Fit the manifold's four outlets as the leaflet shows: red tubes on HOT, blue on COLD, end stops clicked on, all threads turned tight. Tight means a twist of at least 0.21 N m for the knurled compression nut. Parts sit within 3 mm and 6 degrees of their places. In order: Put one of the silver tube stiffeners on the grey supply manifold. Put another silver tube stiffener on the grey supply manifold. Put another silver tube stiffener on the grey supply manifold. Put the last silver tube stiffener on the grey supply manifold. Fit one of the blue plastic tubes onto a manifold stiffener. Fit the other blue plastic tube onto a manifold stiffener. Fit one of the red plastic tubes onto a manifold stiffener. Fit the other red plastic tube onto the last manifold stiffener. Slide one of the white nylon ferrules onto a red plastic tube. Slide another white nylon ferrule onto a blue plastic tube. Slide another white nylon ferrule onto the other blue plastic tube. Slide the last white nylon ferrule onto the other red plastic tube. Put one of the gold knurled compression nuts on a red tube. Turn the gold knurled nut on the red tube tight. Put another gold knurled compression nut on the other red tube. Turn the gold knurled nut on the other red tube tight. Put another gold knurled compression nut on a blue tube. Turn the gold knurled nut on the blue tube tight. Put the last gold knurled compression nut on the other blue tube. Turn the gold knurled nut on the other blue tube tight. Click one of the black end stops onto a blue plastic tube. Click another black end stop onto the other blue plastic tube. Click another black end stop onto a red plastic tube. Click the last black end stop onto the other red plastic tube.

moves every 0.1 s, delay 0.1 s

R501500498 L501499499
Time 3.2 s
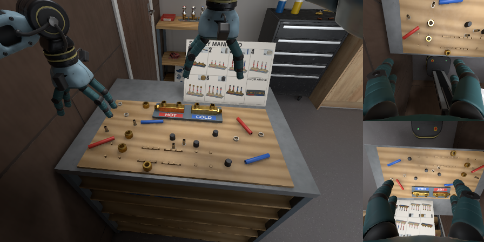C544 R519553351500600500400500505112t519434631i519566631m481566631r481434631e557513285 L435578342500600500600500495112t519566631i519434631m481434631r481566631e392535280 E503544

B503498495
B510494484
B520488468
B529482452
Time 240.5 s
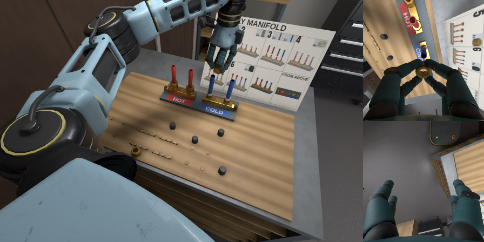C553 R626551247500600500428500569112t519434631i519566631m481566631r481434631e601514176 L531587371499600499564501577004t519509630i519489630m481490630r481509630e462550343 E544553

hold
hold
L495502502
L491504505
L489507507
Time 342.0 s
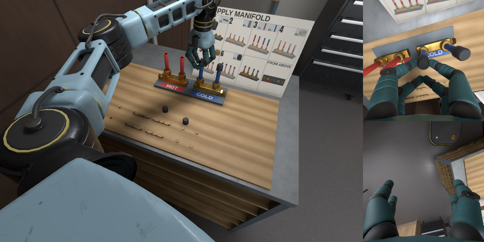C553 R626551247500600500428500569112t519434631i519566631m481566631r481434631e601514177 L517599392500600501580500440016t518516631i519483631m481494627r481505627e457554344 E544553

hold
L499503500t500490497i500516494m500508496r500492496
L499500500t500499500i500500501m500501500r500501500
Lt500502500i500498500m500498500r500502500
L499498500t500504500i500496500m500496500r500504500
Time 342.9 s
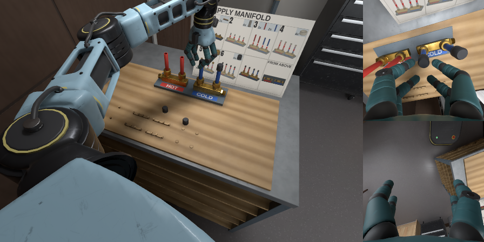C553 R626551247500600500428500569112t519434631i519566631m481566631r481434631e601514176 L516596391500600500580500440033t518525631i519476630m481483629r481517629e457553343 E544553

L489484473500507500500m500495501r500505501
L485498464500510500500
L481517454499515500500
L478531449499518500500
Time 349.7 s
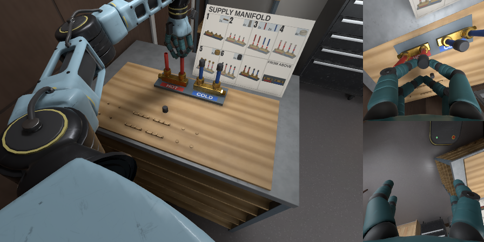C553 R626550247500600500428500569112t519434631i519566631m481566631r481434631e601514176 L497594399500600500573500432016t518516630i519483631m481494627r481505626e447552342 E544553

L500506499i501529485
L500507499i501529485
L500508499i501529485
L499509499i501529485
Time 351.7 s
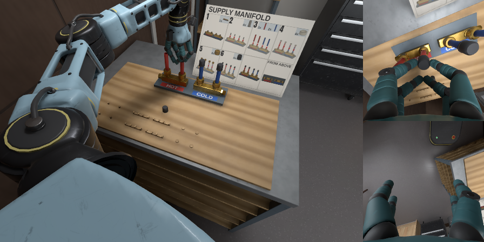C553 R626551247500600500428500569112t519434631i519566631m481566631r481434631e601514176 L497599399500600500573500432023t518520630i519481630m481491627r481508627e447553342 E544553

L499480497t500506501i500496501m500488503r500513503
L497473492500499500500t500502501m500489503r500512503
L495472487500498500500m500492502r500508502
L491482478500496500500
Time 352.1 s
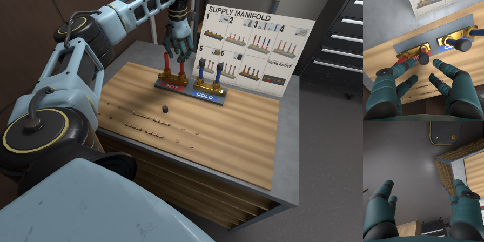C553 R626550247500600500428500569112t519434631i519566631m481566631r481434631e601514176 L497594398500600500574500432032t518525631i519476631m481480630r481520630e446552342 E544553

L487496470500494500500m500497501
L483514461499491500500
L480530454499488500500i500499500
L479541451499486500500
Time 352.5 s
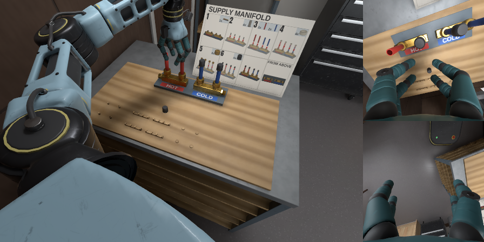C553 R626550247500600500428500569112t519434631i519566631m481566631r481434631e601514176 L493593389500600501578501437031t518524631i519476631m481476631r481523631e438552339 E544553

L479549451499486500500
L480553452498485500500
L481555453498486500500
L483552458499487500500
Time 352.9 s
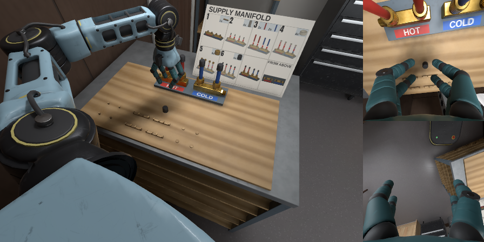C553 R626550247500600500428500569112t519434631i519566631m481566631r481434631e601514176 L487608375500600501587501450032t518524631i519476631m481476631r481523631e424553333 E544553

L485546463499489499500
L488537472
L491528480
L495518488
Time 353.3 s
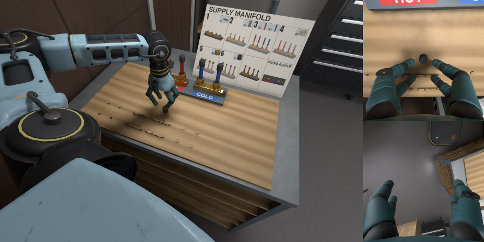C553 R626550247500600500428500569112t519434631i519566631m481566631r481434631e601514177 L482624364500600501592500461032t518524631i519476631m481476631r481523631e416552327 E544553

hold
hold
hold
hold
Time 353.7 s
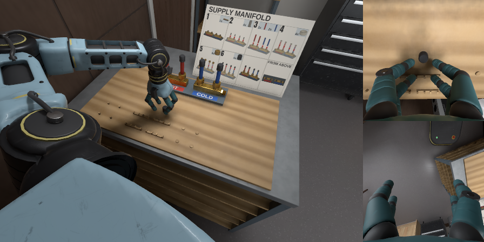C553 R626551247500600500428500569112t519434631i519566631m481566631r481434631e601514176 L482626362500600500592500461032t518524631i519476631m481476631r481523631e416552327 E544553

L499505499
L499510499
L500515499
L500516499
L500514499
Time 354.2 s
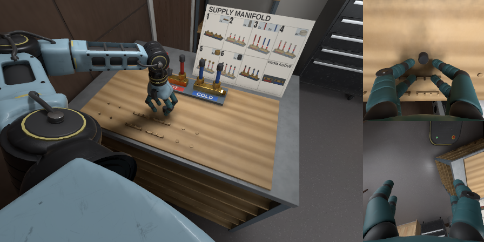C553 R626550247500600500428500569112t519434631i519566631m481566631r481434631e601514176 L482629362500600500592500461032t518524631i519476631m481476631r481523631e417553327 E544553

L499510499
hold
hold
hold
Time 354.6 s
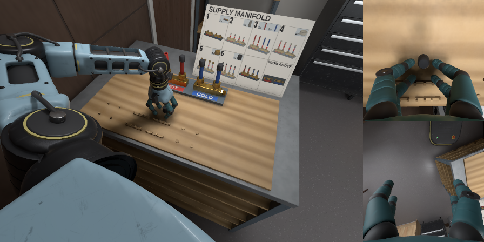C553 R626551247500600500428500569112t519434631i519566631m481566631r481434631e601514176 L482632362500600500592500461032t518524631i519476631m481476631r481523631e417554328 E544553

L500500499
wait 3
Lt501494500i500506500m500506500r500495501
Lt501488500i500512500m500512500r500489501
Lt500488500i500512500m500512500r500489500
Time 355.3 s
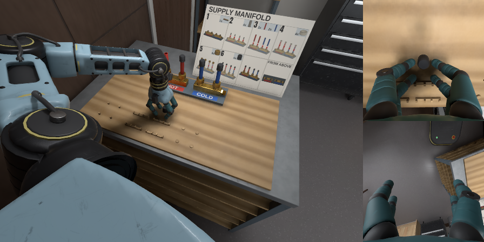C553 R626551247500600500428500569112t519434631i519566631m481566631r481434631e601514176 L482633362500600500592500461022t519519631i519480631m481481631r481519631e417554328 E544553

Lt500497499i500505499m500504499r500496499
Lt500492495i500515493m500511494r500489494
Lt500485492i500526487m500519489r500481489
L500498500t500482492i500528485m500522488r500478488
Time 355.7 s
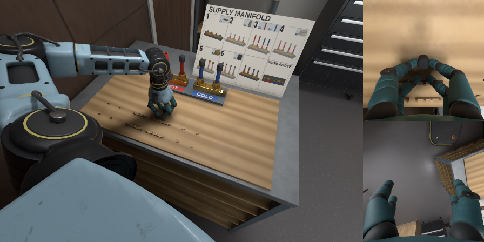C553 R626551247500600500428500569112t519434631i519566631m481566631r481434631e601514176 L482633362500600500592500461018t519517631i519483631m481491628r481509628e417554328 E544553

L500491501t500481492i500529485
L500481505m500515492
L499470515
L499461526
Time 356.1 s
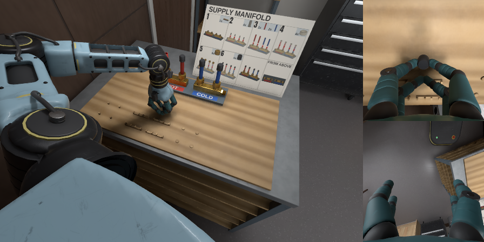C553 R626551247500600500428500569112t519434631i519566631m481566631r481434631e601514176 L482630363500600500592500461017t519516630i519483631m481495626r481506626e417553328 E544553

L499454536
L499450541
L499447545
L499446546e523498517
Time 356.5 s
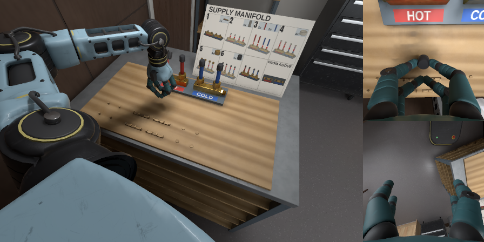C553 R626551247500600500428500569112t519434631i519566631m481566631r481434631e601514176 L481613376501600500592499461017t519516630i519483631m481495626r481506626e420553330 E544553

L499446547e528497519
L499448547e533495520
L499454544e535494520
L499462540
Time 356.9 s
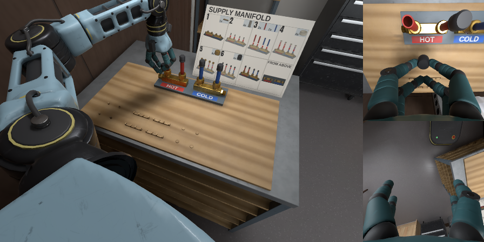C553 R626551247500600500428500569112t519434631i519566631m481566631r481434631e601514176 L481597392501600499592499461017t519516630i519483631m481495626r481506626e429552336 E544553

L499475531
L499487523
L499495513
hold
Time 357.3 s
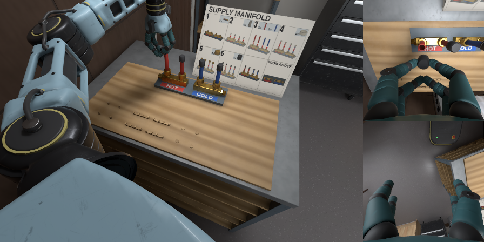C553 R626551247500600500428500569112t519434631i519566631m481566631r481434631e601514176 L481591400501600499592499461017t519516630i519483631m481495626r481506626e436551339 E544553

hold
hold
hold
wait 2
L500499499
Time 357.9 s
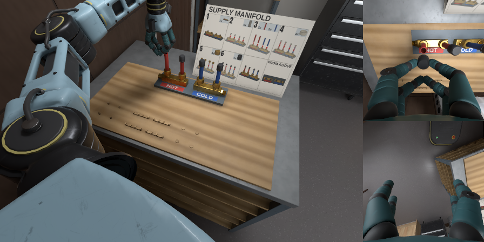C553 R626551247500600500428500569112t519434631i519566631m481566631r481434631e601514176 L481591401500600500592500461017t519516630i519483631m481495626r481506626e437551339 E544553

L501499499
hold
hold
L500499499
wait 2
L502500503
L503502507
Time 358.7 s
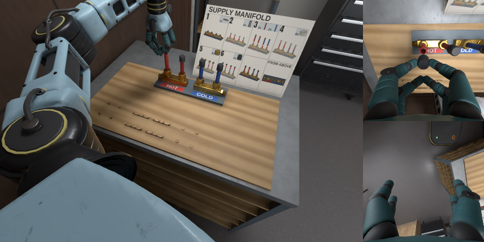C553 R626551247500600500428500569112t519434631i519566631m481566631r481434631e601514176 L481591401500600500592500461017t519516630i519483631m481495626r481506626e438551339 E544553

L504503510
L504504509
L503504506
L501505503
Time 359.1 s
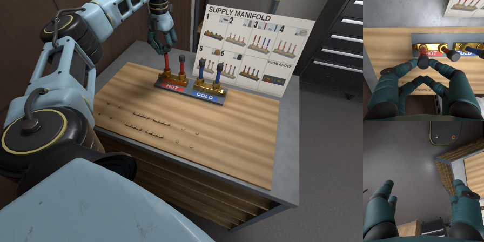C553 R626551247500600500428500569112t519434631i519566631m481566631r481434631e601514176 L483593405500600500592499461017t519516630i519483631m481495626r481506626e442551341 E544553

L500506500
L500506499
L500506498
L500505499
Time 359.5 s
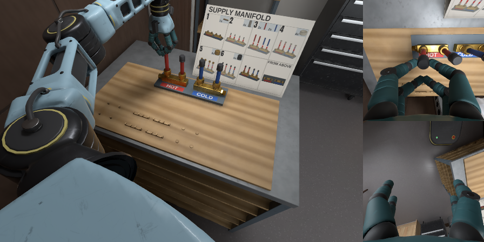C553 R626551247500600500428500569112t519434631i519566631m481566631r481434631e601514176 L483595405500600500592500461017t519516630i519483631m481495626r481506626e442551341 E544553

L500506499
L500507499
L500508498
L499509498
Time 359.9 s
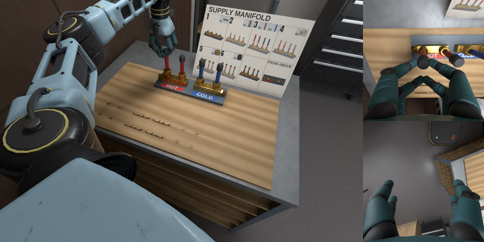C553 R626551247500600500428500569112t519434631i519566631m481566631r481434631e601514176 L483597405500600500592500461017t519516630i519483631m481495626r481506626e442552341 E544553

L499509498
L499509499
L500507499
L500507500
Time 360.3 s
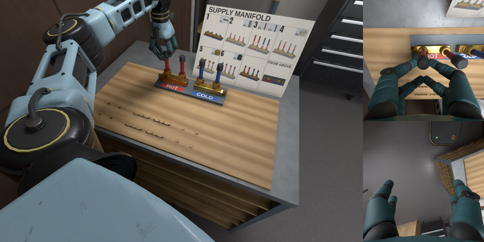C553 R626551247500600500428500569112t519434631i519566631m481566631r481434631e601514177 L483599405501600501592500461016t519516630i519483631m481495626r481506626e441553341 E544553

L500507500
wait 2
L500503500t500487495i500523489m500512494r500488494
L500500500t500496498i500508497m500504498r500496498
L500499500t500501500i500499500m500499500r500501500
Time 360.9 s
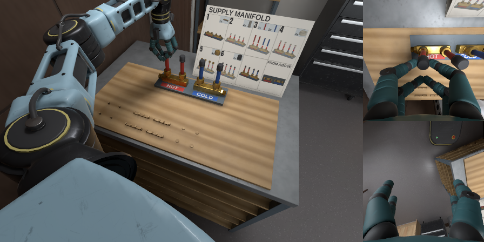C553 R626551247500600500428500569112t519434631i519566631m481566631r481434631e602514177 L483599405500600501592500461017t519516630i519482631m481495627r481506627e441553341 E544553

L499498500t500503500i500497500m500497500r500503500
L499492499t500505500i500496500m500495500r500505500
L499483498t500514501i500487500m500482503r500517503
L498473495t500512501i500490500m500481503r500518503
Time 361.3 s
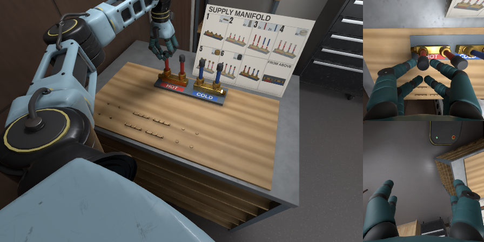C553 R626551247500600500428500569112t519434631i519566631m481566631r481434631e601514176 L483598405500600500592500461026t519520630i519479631m481490627r481510627e441553340 E544553

L497465492t500507501m500484503r500516503
L495457488i500498500m500490502
L494452485r500505501
L494453484r500503501
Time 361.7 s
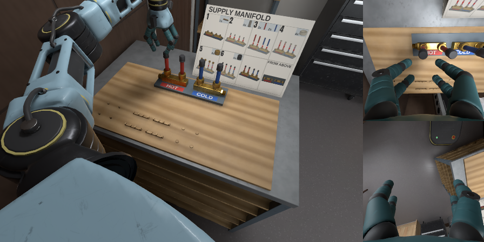C553 R626551247500600500428500569112t519434631i519566631m481566631r481434631e601514176 L482587403500600500592500461044t519530631i519470631m481472631r481527630e441550340 E544553

L494459484
L495470486m500499500
L496481488
L497490492
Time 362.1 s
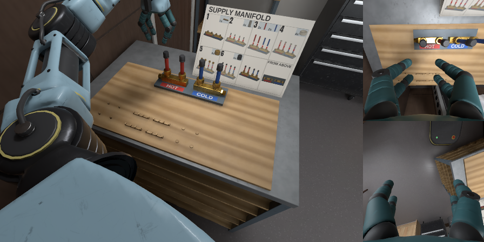C553 R626551247500600500428500569112t519434631i519566631m481566631r481434631e601514176 L480575398500600501592500461044t519530631i519470631m481470631r481530631e438546339 E544553

hold
hold
hold
hold
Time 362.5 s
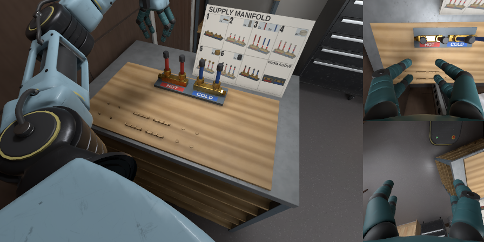C553 R626551247500600500428500569112t519434631i519566631m481566631r481434631e601514176 L480574397500600500592500461044t519530631i519470631m481470631r481530631e438546339 E544553

hold
hold
hold
hold
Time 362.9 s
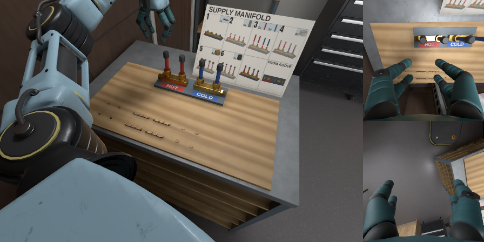C553 R626551247500600500428500569112t519434631i519566631m481566631r481434631e601514176 L480574397500600500592500461044t519530631i519470631m481470631r481530631e438546339 E544553

hold
hold
hold
hold
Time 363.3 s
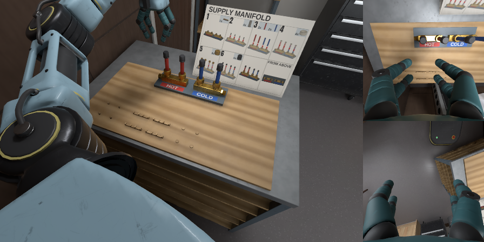C553 R626551247500600500428500569112t519434631i519566631m481566631r481434631e601514176 L480574397500600500592500461044t519530631i519470631m481470631r481530631e438546339 E544553

done
